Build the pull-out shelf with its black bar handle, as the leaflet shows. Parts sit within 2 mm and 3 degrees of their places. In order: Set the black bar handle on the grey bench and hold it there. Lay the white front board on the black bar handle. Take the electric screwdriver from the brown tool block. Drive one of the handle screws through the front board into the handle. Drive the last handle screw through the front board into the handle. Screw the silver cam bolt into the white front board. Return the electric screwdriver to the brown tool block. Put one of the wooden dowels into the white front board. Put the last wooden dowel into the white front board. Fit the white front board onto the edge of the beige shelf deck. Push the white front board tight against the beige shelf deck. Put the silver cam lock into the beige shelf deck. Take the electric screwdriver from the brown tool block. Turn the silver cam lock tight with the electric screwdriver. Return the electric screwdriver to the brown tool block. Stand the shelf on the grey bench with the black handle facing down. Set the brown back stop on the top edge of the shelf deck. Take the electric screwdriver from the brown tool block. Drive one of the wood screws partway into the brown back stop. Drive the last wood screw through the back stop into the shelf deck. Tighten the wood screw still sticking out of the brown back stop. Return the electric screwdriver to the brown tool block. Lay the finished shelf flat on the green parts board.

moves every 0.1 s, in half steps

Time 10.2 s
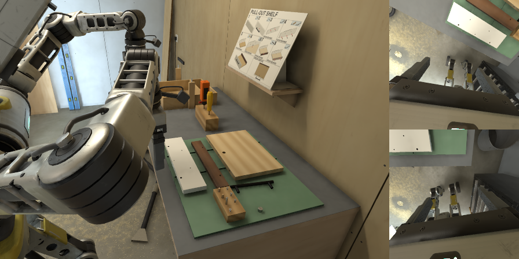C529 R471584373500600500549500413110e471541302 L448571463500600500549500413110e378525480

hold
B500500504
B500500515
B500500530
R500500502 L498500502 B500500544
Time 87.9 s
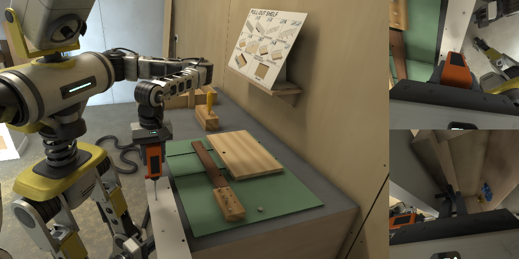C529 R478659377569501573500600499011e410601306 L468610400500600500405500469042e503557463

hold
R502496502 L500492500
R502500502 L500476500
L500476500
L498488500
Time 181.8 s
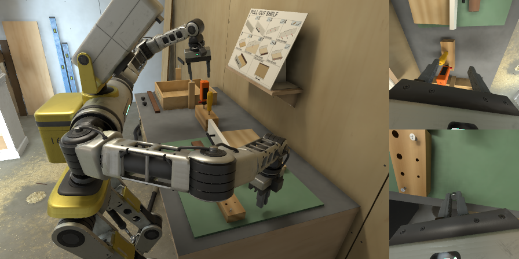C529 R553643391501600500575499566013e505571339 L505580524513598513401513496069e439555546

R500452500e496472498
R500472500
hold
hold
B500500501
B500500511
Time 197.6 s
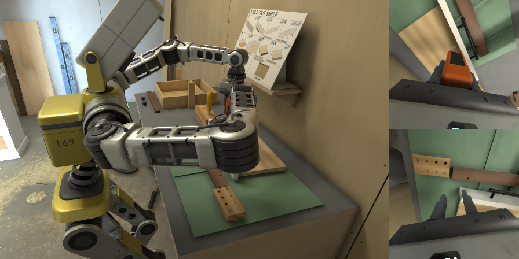C529 R532616418500600500440500580036e516560347 L537602473500600500411500545042e474549507

L502520504
L500512500
L500510500
L500510500
L500508500
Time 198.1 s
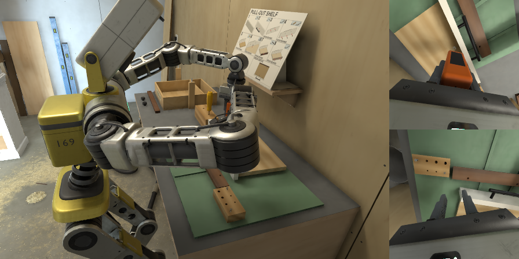C529 R532616418500600500440500580036e516560347 L537606473500600500411500545042e474551508

L500508500
L500508500
L500510500
L500512500
L500512498
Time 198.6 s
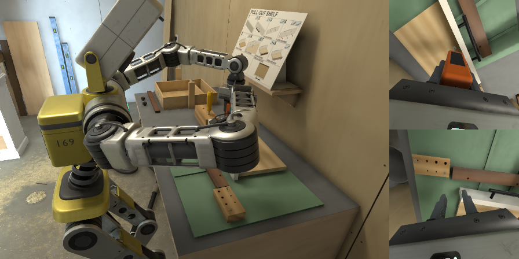C529 R532616418500600500440500580036e516560347 L537607473500600500411500545042e474552509

L500512498
L500514498
L500516500
hold
L500518500
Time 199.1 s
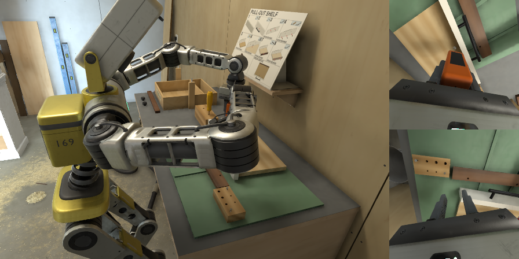C529 R532616418500600500440500580036e516560347 L537607473500600500410500544042e474552509

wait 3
L500520498
hold
hold
L500522500
hold
hold
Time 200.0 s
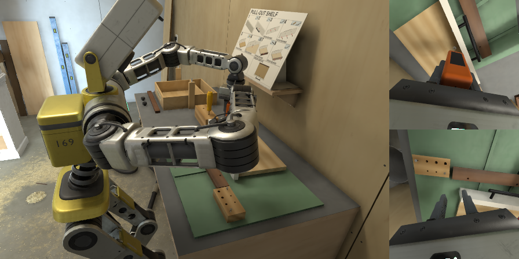C529 R532616418500600500440500580036e516560347 L537607473500600500410500543042e474552509

hold
L500524498
L500526498
L500528498
hold
L500530500
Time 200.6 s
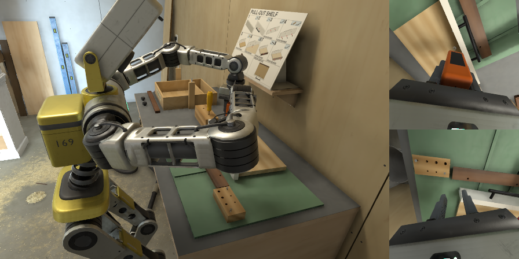C529 R532616418500600500440500580036e516560347 L537607473500600500410500543042e474552509

hold
hold
hold
hold
L500532498
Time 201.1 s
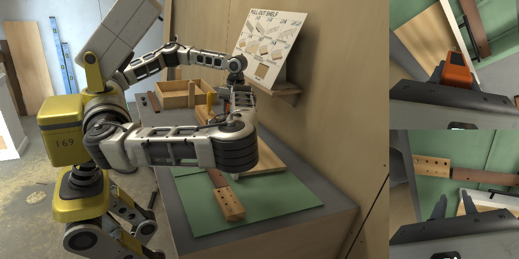C529 R531616418500600500440500580036e516560347 L537607473500600500410500543042e474552509

L500536498
hold
hold
hold
hold
hold
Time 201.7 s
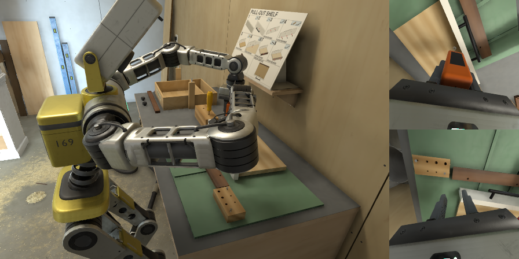C529 R531616418500600500440500580036e516560347 L537607473500600500410500543042e474552509

L500518500
L500500500
L500480498e498486494
L500462498e496478490
L498454498
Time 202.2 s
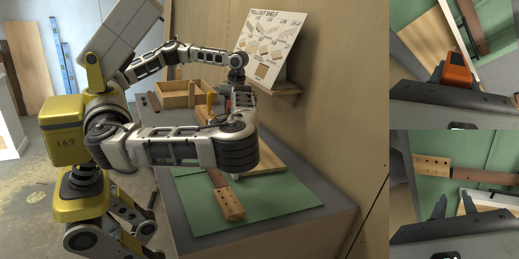C529 R532616418500600500440500580036e516560347 L537602473500600500411500545042e474550508

L500464500
L500480500
hold
hold
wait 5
R500500500 L500498500
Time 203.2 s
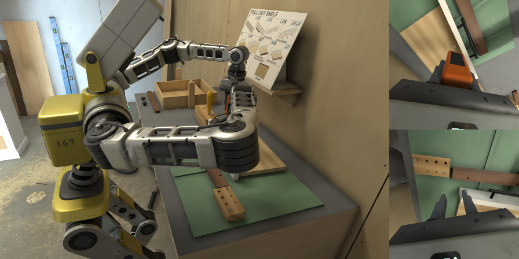C529 R532616418500600500440500580036e516560347 L537598473500600500411500545042e474548507

R500492500e500486502 L500490500e500488498
R500476500e500470502 L500474500e500474498
R500462500e500460502 L500460500e500462498
R500452500e500456502 L500450500e500456498
R500446500e500454502 L500444500e500454498
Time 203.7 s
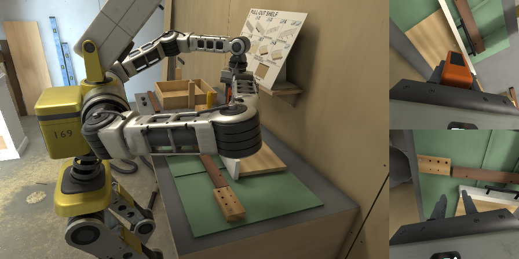C529 R532608418500600500440500580036e516552347 L537591473500600500411500545042e474540507

R498454500e500456500 L500450500e500456498
R498460500e500460500 L500458500e500458500
R500460500e500460500 L500458500e500458500
R500460500e500458502 L498458500e500458500
R500462500e500460502 L498460500e500460500
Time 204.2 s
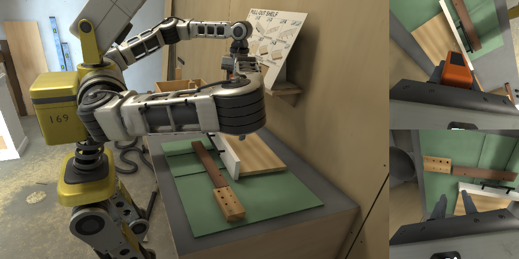C529 R532595418500600500440500580036e516540347 L537577473500600500411500545042e473529506

R500470500e502464500 L500468500e500464502
R500484500e502476500 L500482500e502474502
hold
hold
hold
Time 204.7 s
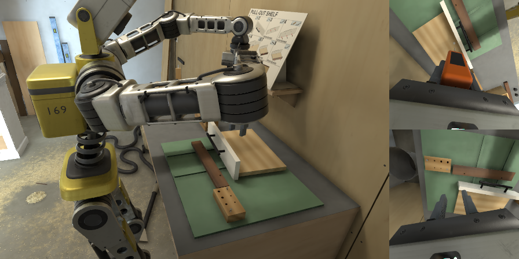C529 R532592418500600500440500580036e516535347 L537574473500600500411500545042e474523507

hold
L480494518500494500500
L456490540500488500500
L435486563500484500500
L423484575500480500500e427482581
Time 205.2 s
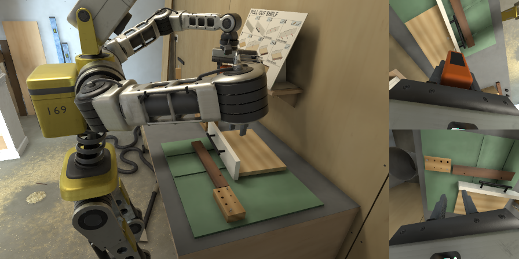C529 R532592418500600500440500580036e516535347 L529573481500600500408500538042e466522517

L419486583500476500500e417486579
L421486587500476502500e415496573
L435492581500478502500e427504559
L453494573500482502500e440506543
L467496566500484502500e452510533
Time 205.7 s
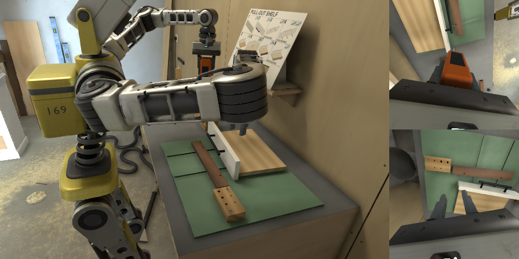C529 R532592418500600500440500580036e516535347 L510570503500600500402500518042e446521535

R500500498 L473498566500484500500e458510526
L477498576500482500500e458512524
L481498582500480500500e462514522
L489500576500482500500e472512516
L495504568502486500500
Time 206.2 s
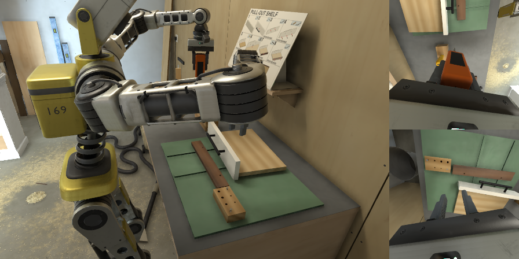C529 R532592418500600500440500580036e516535347 L504571525500600499400500500042e435524542

L503516578502482500500
L511532594500480500500
L519552602500480500500
L525562598502480500500e522526502
L527562592502480500500e530522496
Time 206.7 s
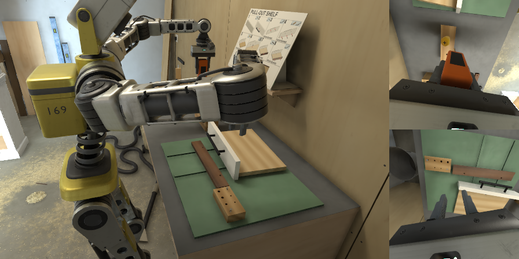C529 R532592418500600500440500580036e516535347 L509583551500600500402500481042e436531544

L525554582500484498500e536522494
L519542564500488498500
L514528544502492500500
L508512520502496500500
L504502504
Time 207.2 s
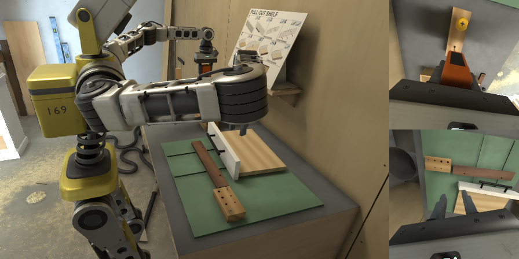C529 R532592418500600500440500580036e516535347 L512592564500600500404500473042e444536542

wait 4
L500496498
hold
hold
hold
L498512498
L498524498
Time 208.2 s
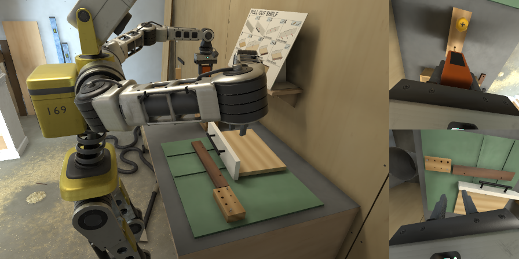C529 R532592418500600500440500580036e516535347 L512594563500600500404500473042e443537542

L498528500
L500526500
L498532498
L500538498
L500548500
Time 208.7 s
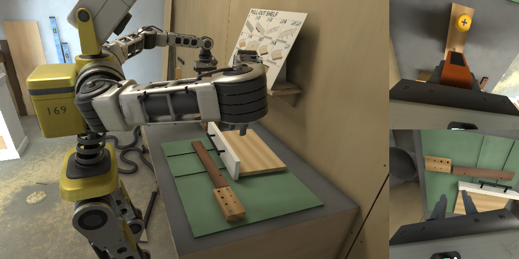C529 R532592418500600500440500580036e516535347 L512604563500600500404500473042e443541543

L500552500
L500542500e506514500
L500526500e504504498
L500510498
hold
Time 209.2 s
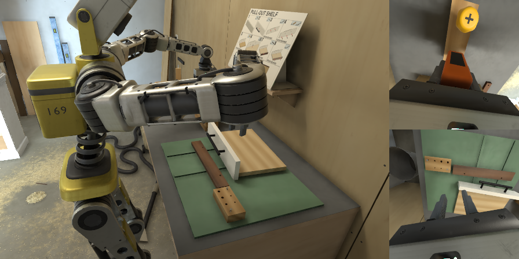C529 R532592418500600500440500580036e516535347 L512613563500600500404500473042e444544543

hold
L500498500
L500500500500498500524
hold
L498498500500500500500
hold
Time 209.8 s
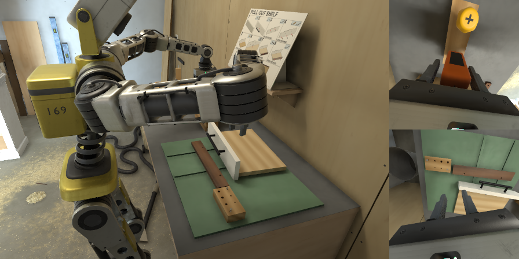C529 R532592418500600500440500580036e516535347 L512613563500600500404500472066e444544543

hold
hold
L500478500
L500454500
L500434500
L500430500
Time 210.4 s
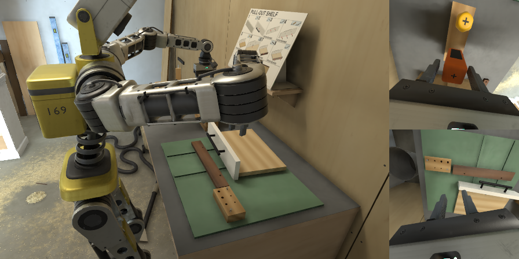C529 R532592418500600500440500580036e516535347 L512606563500600500404500472066e443541543

L500440500
L500456500
L500478500
hold
hold
hold
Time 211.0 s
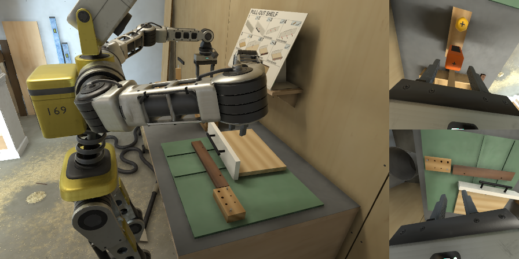C529 R532592418500600500440500580036e516535347 L512594563500600500404500472066e443538543

L500500500
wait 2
R500502502500504500500
R500502506500510500500
R500502508500512500500
R502504508500516500500
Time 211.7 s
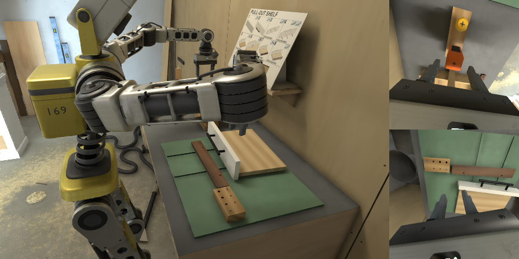C529 R532592419500600500445500583036e517535348 L512594564500600500404500472066e443538543

R502504510502520498500e504510504
R500504512502522498500e506516506
R500506512502526500500e506516508
R502506516504530500500e506514510
R500506518504532500500e506514512
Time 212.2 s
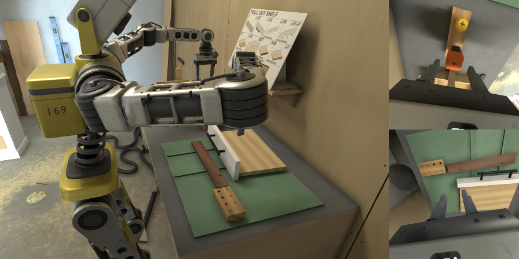C529 R532594422501600502465498594036e518539350 L512594564500600500404500472066e443537543

R500506518504536500500e506516512
R500508520504540500500e506518512
R500508522506542502500e506518514
R500510524506546502500e506520514
R500510524506550502500e506520516
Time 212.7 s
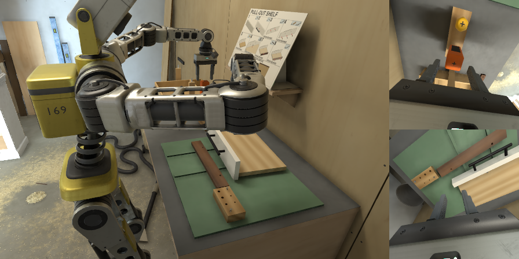C529 R532596428502600506504494600036e520544353 L512594564500600500404500472066e443537543

R500510524506552504500e506524516
R498510526508554504500e504524512
R498510528508556506500e504524514 Le500494498
R498510528508558508500e504528516 Le498490498
R498510528508562508500e504528516
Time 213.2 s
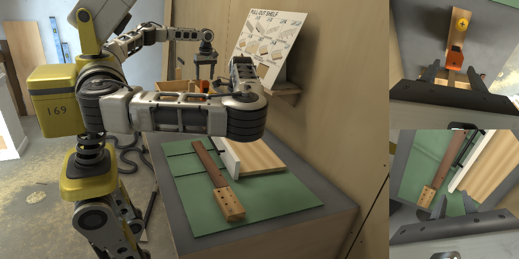C529 R532598435501599512549489587036e521550357 L512594564500600500404500472066e443536542

R496512530508564510500e502532518 Le500502500
R498510530508566510500e502532518
R496512530508566512500e500534514
R496514528508568514500e500532518
R496512528508570516500e498534512
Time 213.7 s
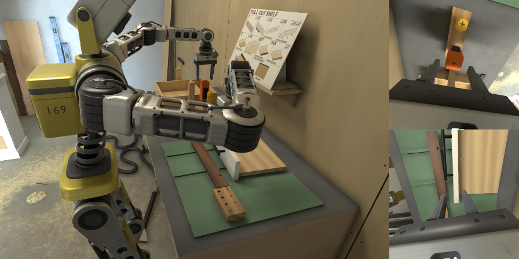C529 R531602443501598519593493535036e522559362 L512594563500600500404500472066e443537543

R496512528510572518500e498534516
R496512528510572520500e496534514
R496512528508572520500e494538514
R498512526506572522500e494534518
R498514524506572524500e492536514
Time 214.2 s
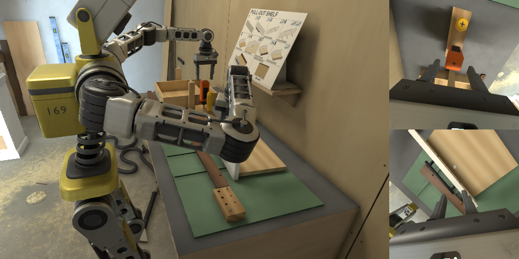C529 R530605451498596527594511468036e520569367 L512594563500600500404500472066e443537542

R498514522508572526500e492534512
R496514522506572526500e490536512
R498514520506572528500e488538514
R498514520504570528500e488536512
R498514518504570528500e488532512
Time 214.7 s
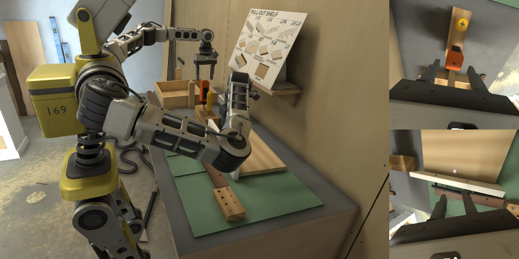C529 R530609457495594535547533418036e518579370 L512594563500600500404500472066e443537542

R498514516504568530500e486532510
R500516514502566530500e486532510
R500516512502564530500e486530510
R500516512502562530500e484530508
R500514510500558528500e484528508
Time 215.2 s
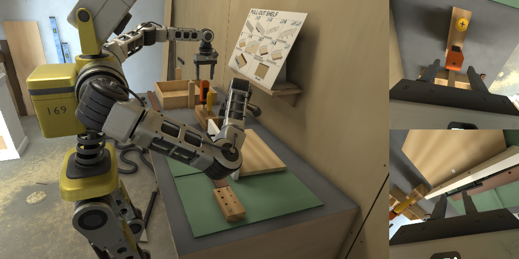C529 R530613461493591541480539410036e514587373 L512594564500600500404500472066e443537542

R500516508500556528500
R500516508500554528500
R500516506500550528500
R500514506500548526500
R500514504498544524500
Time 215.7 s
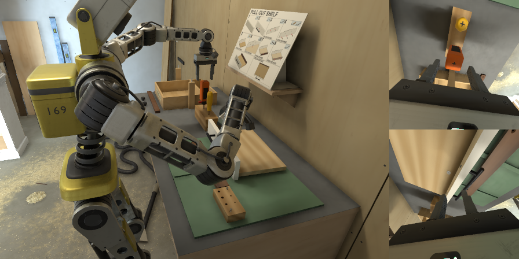C529 R530618463491588546431527433036e510594375 L512594563500600500404500472066e443537542

R500514504498540522500e484522508
R500514502498538522500
R500512502498534520500
R500510502498530516500
R498510502498526514500
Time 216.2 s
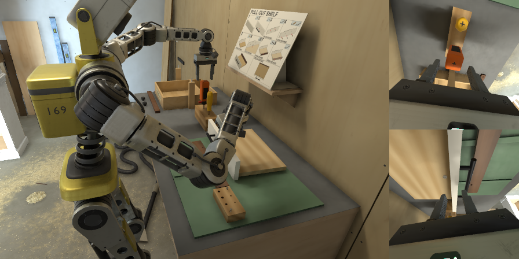C529 R530621463489587548408510461036e506598376 L512594563500600500404500472066e443537542

R498508502500522514500
R500506500500518510500
R502506500498514508500
R500504500498510506500
R500502500
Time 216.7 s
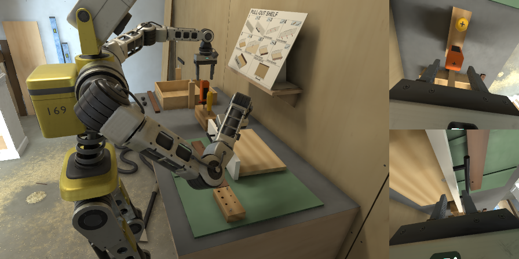C529 R530623464489587548403501476036e505600377 L512594563500600500404500472066e443537542

hold
hold
R496522512502500500497
R492542524502502502497
R492548526
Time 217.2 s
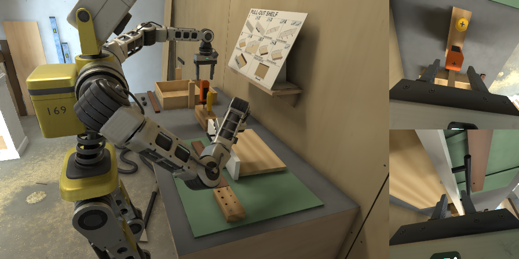C529 R529629467488586549403500478033e503602378 L512594563500600500404500472066e443537542

R494542524
R494536520
R496530516
R498518510
hold
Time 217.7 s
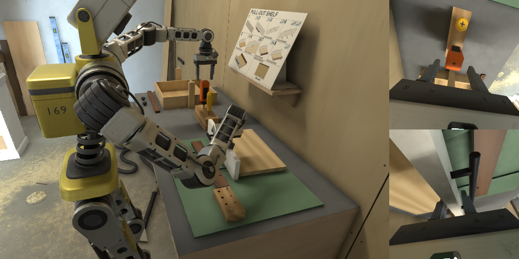C529 R528636471488586549403500478033e501604382 L512594564500600500404500472066e443537542

hold
R500500498500500500467
hold
R500500500
hold
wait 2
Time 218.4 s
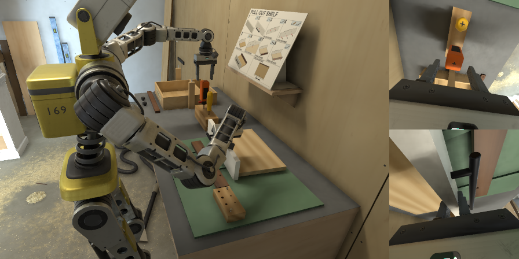C529 R528636471488586549403500477018e501604382 L512594563500600500404500472066e443537542

R494498500502500486500 L472494492
R490494498506500474500 L442488483
R486492496510500464500 L416482475
R486488496512496462500 L408480471
R484484494516490464500 L422482475e416502515
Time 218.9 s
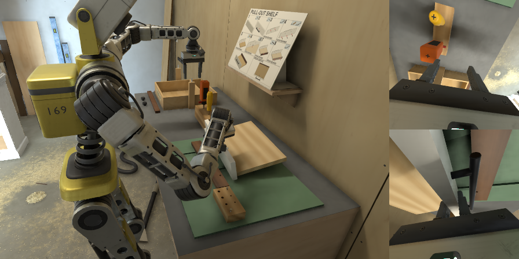C529 R524636470508584554406524477018e497608375 L494590558501600500404501472066e424537549

R484478492522486464500 L444488481
R486472488526482462500 L470494488
R486472486526480462500
R482468484528478464500e479502432
R480470484528480464500e479498434
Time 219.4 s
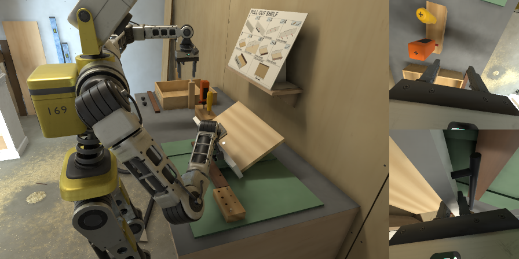C529 R520632467518567572421553470018e491612359 L489589556500600500404500472066e416537549

R482472486526482466500
R482476488524484468500
R484474490524484468500
R482476488524482468500
R482476486524482470500
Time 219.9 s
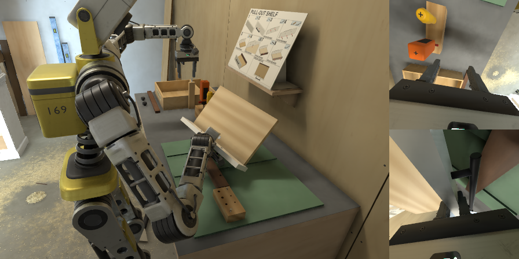C529 R515627463519544588447580472018e487610346 L489589556500600500404500472066e417537550

R484476486524484470500
R482476488526484470500
R480476486526482470500
R478474484526482468500
R478472484528480466500
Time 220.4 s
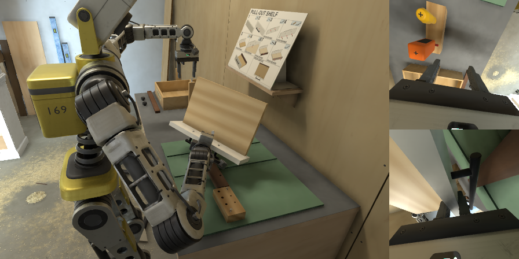C529 R509623458512521597475595483018e490602335 L489589556500600500404500472066e417537549

R476474484530480466500
R480476482528482468500
R480478484522484474500
R486482488518488480500
R492486496512492488500
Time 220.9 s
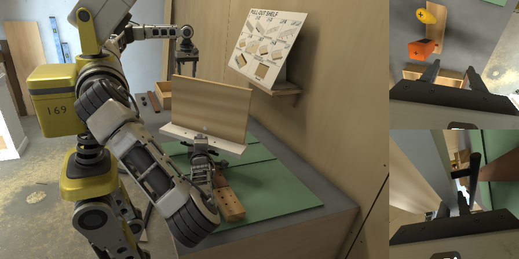C529 R504620454499502600500600498018e497592332 L489589556500600500404500472066e417537549

R498490500
hold
hold
hold
B499500495
B496500485
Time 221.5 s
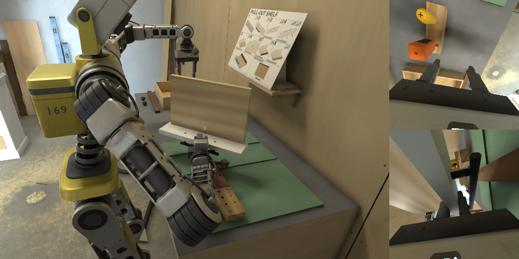C529 R504619454499502600500600498018e497592332 L489589556500600500404500473066e417537549

B492500473
L500498498 B489500461
R498492498 L500498498 B487501451
R500492498506500498500 L500498498 B485501443
R498492498508500498500 B483501436
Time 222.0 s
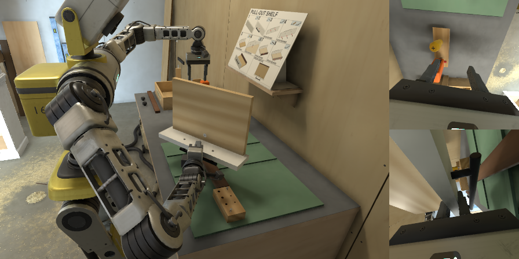C529 R502619438514502599500600498018e476592319 L504589541500600500401500488066e432537546

L498498498 B481501430
L500498498 B480501426
R500492502504500498500 B480501424
B480502424
B480502426
